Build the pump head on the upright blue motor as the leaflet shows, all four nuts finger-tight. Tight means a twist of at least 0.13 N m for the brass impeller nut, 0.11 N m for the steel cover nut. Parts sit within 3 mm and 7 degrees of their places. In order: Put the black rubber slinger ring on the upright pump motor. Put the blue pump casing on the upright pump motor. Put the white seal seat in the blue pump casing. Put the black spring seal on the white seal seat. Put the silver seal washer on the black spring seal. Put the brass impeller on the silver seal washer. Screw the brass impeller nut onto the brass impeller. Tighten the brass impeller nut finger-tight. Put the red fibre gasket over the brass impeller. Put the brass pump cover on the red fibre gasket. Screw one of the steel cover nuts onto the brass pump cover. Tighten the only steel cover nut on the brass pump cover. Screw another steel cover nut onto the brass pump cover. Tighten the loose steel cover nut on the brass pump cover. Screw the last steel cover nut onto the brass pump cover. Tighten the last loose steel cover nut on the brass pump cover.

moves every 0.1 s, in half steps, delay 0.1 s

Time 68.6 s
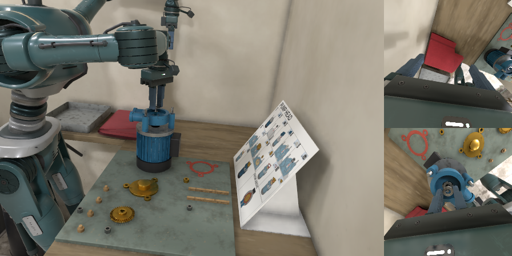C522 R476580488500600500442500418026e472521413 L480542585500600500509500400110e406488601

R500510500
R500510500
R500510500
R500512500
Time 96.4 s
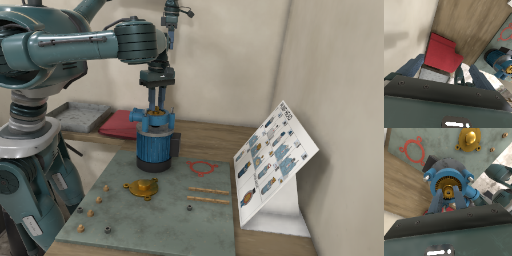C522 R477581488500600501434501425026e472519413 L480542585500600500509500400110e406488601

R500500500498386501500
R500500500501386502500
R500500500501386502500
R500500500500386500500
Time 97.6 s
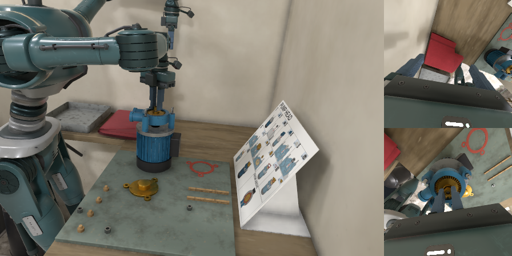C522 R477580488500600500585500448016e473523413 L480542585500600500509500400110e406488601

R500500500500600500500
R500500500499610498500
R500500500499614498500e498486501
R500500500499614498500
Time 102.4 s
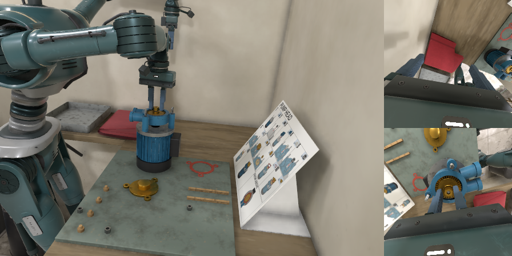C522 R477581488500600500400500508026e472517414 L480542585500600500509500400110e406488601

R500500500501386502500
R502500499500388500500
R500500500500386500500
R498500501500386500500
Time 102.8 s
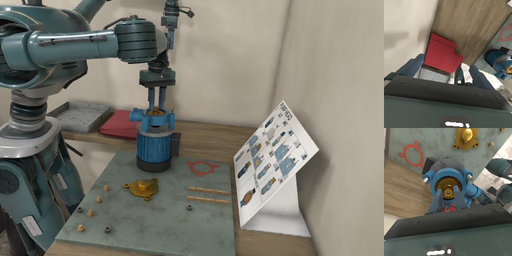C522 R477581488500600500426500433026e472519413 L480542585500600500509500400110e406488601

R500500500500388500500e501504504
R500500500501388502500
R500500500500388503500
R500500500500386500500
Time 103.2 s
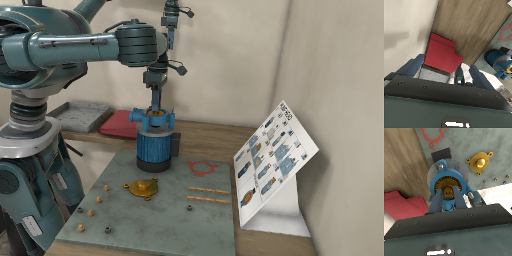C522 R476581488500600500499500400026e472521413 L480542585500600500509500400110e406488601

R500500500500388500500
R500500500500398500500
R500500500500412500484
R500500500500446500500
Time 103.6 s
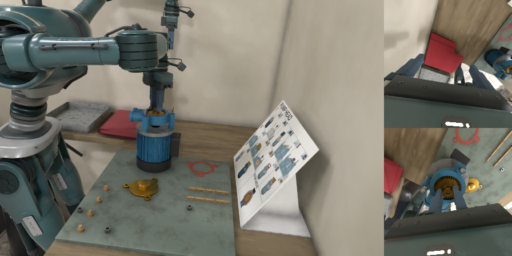C522 R477581488500600500570500429026e473523413 L480542585500600500509500400110e406488601

hold
hold
R500500500500508500500
R500500500500546500493e499490498
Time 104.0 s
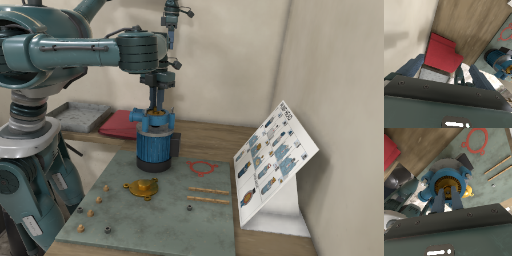C522 R477581488500600500585500447016e473524413 L480542585500600500509500400110e406488601

R500500500500588500500
R500500500500610500500
R500500500500612500500
R500500500500612500500
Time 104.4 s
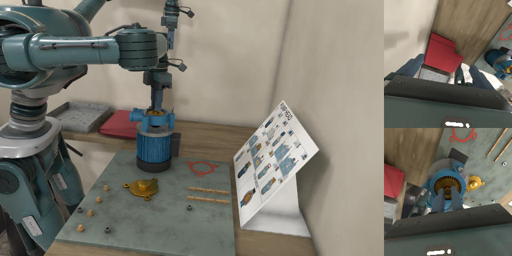C522 R477581488500600500547500412016e472522413 L480542585500600500509500400110e406488601

R500500500499612498500e498486501
R500500500499614498500
R500500500499614498500
R500500500500614500500
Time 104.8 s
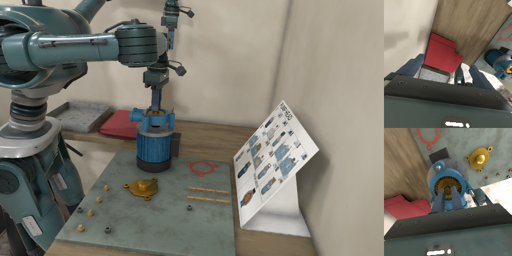C522 R477581488500600500469500405016e472520413 L480542585500600500509500400110e406488601

R500500500500614500500e497482502
R500500500499614498500
R501500502499614498500
R501500502499612498500
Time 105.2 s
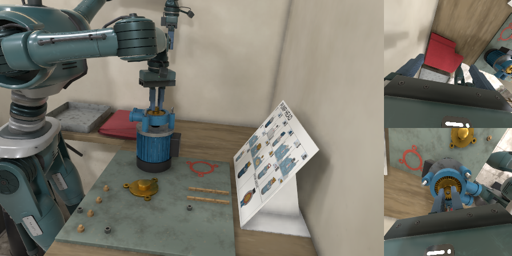C522 R476581488500600500409500459016e472517413 L480542585500600500509500400110e406488601

R501500502499614498500
R501500502499614498500
R501500502499612498500
R503500500499612498500e496480505
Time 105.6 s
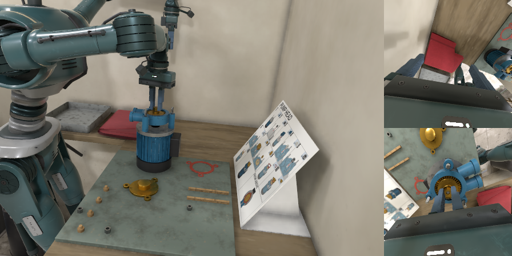C522 R476581488500600500408500539016e471515414 L480542585500600500509500400110e406488601

R503500500499614498500
R503500500499614498500
R503500500499614498500
R503500500499614498500
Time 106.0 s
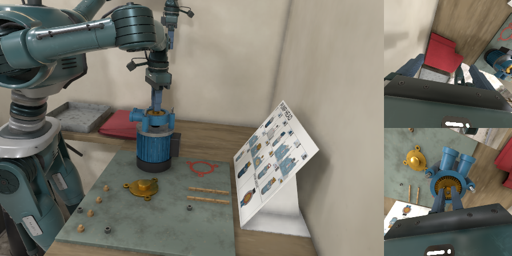C522 R476581488500600501456499590016e471512414 L480541585500600500509500400110e406488601

R503500500498614497500e494476509
R504500499498614497500
R504500499499612498500
R503500498499604498500
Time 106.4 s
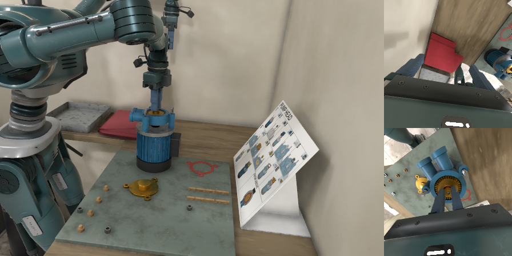C522 R476581488500600500544499590016e470508415 L480542585500600500509500400110e406488601

R503500498499588498500
R503500498499552498500
hold
R503500498497504500500
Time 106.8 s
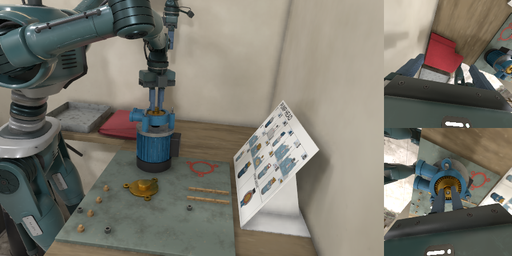C522 R476581488500600501587500548016e469506416 L480542585500600500509500400110e406488601

hold
hold
R503500498500498500510
hold
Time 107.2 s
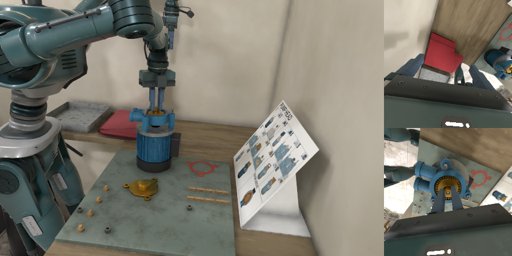C522 R476581488500600500589500546016e469505416 L480542585500600500509500400110e406488601

hold
hold
R498500501499492498500
R500500500500454500500
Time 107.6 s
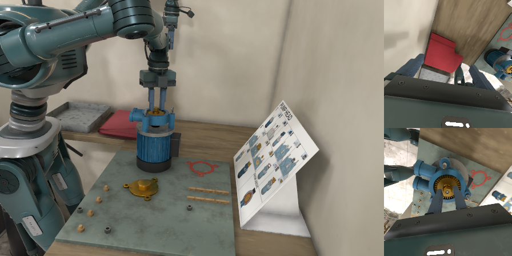C522 R477581488500600500588500547026e469506416 L480542585500600500509500400110e406488601

R500500500500414500500e503510498
R500500500500392500500
R498500501500386500500
R500500500500386503500
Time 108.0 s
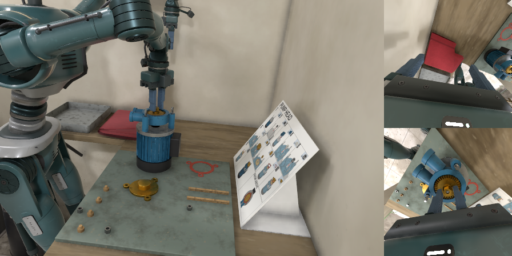C522 R477581488501600500554500584026e469507416 L480542585500600500509500400110e406488601

R502500499500388500500
R500500500500386500500
R498500501500386500500
R500500500501388502500e502512496
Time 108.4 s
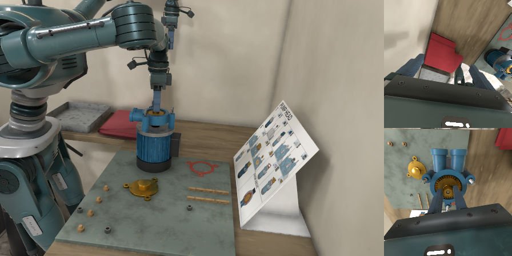C522 R477581488501600500474500597026e471512414 L480542585500600500509500400110e406488601

R500500500501386502500
R500500500500386500500
R500500500500386500500
R500500500500386500500
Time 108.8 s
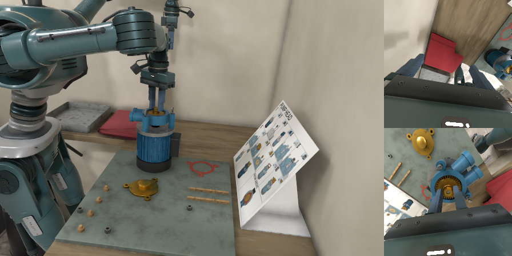C522 R477581488500600500412500548026e471515414 L480542585500600500509500400110e406488601

R500500500500388503500
R500502500500386503500e502508499
R500500500500386500500
R500500500500388500500
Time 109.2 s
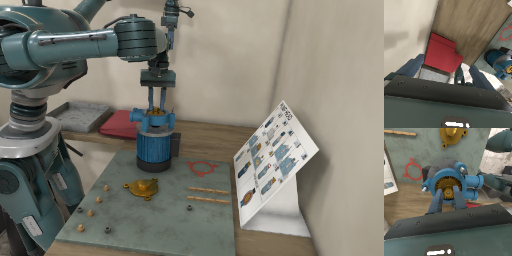C522 R477581488499600500403499477026e472518414 L480542585500600500509500400110e406488601

R500500500501386502500
R500500500501386502500
R500500500500386500500
R498500501500386500500
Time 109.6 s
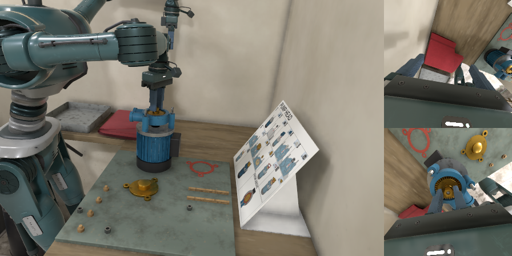C522 R477581488500600500459500409026e472521413 L480542585500600500509500400110e406488601

R498500501501386502500e501506502
R500500500501388502500
R502500499500388500500
R500500500500396500500
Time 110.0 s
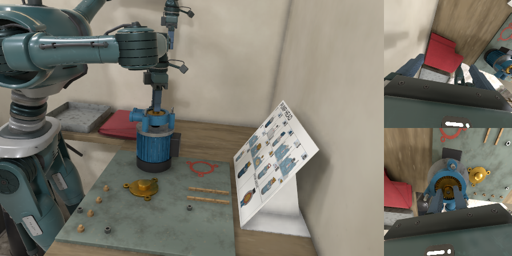C522 R477581488500600500538500408026e472522413 L480542585500600500509500400110e406488601

R500500500500414500484
R500500500500448500500
hold
hold
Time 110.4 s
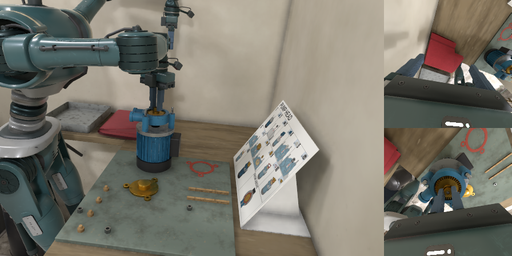C522 R477581488500600500584500446017e473524413 L480542585500600500509500400110e406488601

R500500500498508501500
R500500500500546500493
R500500500499588498500e498486501
R500500500499610498500
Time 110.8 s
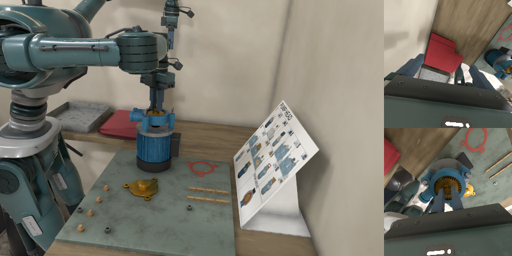C522 R477581488500600500578500437016e473524413 L480542585500600500509500400110e406488601

R500500500499612498500
R500500500499612498500
R500500500499614498500
R500500500499614498500e498486501
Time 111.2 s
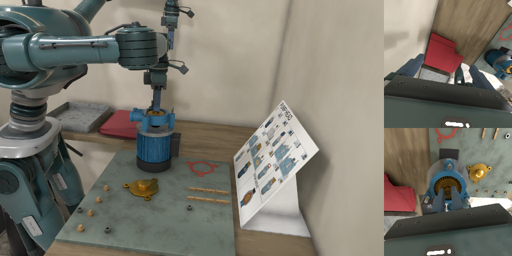C522 R477581488500600500509500400016e472522413 L480542585500600500509500400110e406488601

R500500500499614498500
R500500500499614498500
R500500500499614498500
R500500500499614498500e498486504
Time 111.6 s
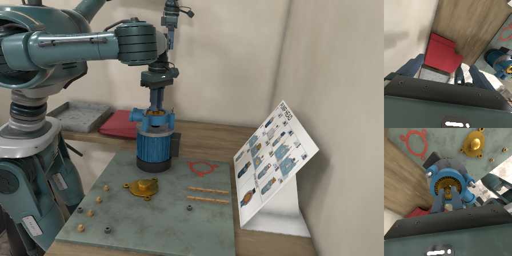C522 R477581488500600500433500425016e472520413 L480542585500600500509500400110e406488601

R501500502499614498500
R501500502499614498500
R501500502499614498500
R501500502499614498500e497482502
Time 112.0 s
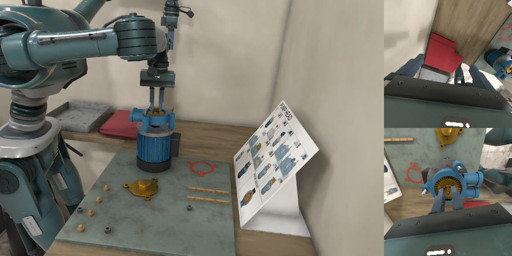C522 R476581488500600500400500499016e472517414 L480542585500600500509500400110e406488601

R503500500499614498500
R503500500499612498500
R503500500499614498500
R503500500499614498500
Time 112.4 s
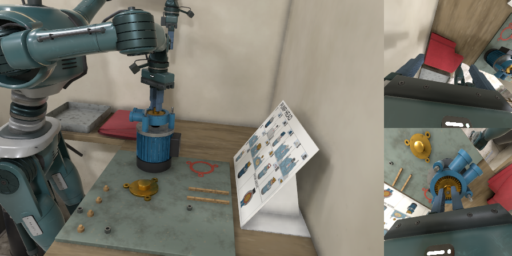C522 R476581488499600500431499572016e471514414 L480542585500600500509500400110e406488601

R503500500498612497500e495476506
R503500500498612497500
R503500500498612497500
R503500500499614498500
